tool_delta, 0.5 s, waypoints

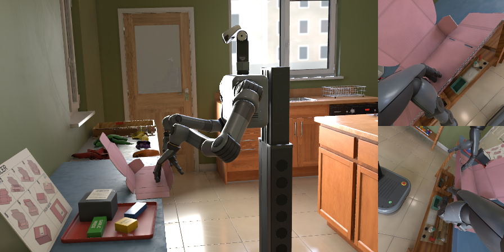R -116 525 2015, 3 98 21, -16 22 -96, 0, tips 36 81 87, 33 143 96, 6 41 65, -13 37 59. L -112 518 1707, 24 97 -2, 97 -24 -6, 96, tips 17 13 122, 29 -107 123, 6 -105 125, -18 -107 121. Base. Camera 1351, -1 16 99, 100 4 0

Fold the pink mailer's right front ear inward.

R425517483501495477500t500500499i500499501m500500500r500500501 L499499510495500501500t500500500i500500500m500488498r500501500 B500500500
